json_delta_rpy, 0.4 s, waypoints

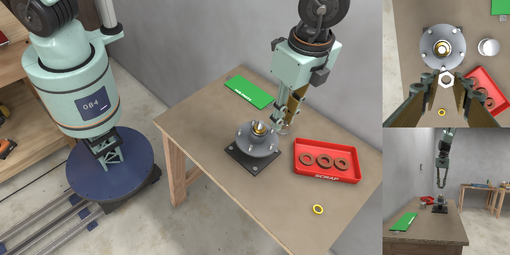R 729 322 218, 2 1 -100, 15 99 1, 29. Base. Camera 947 -194 805, -48 40 -78, 65 76 0

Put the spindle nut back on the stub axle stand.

{"arm": {"position": {"x": -54.0, "y": -8.0, "z": -12.4}, "rotation": {"roll": -0.2, "pitch": 1.3, "yaw": 19.9}, "grip": 0.00}, "base": {"forward": 0.0, "left": -0.2, "turn_left": 0.0}}
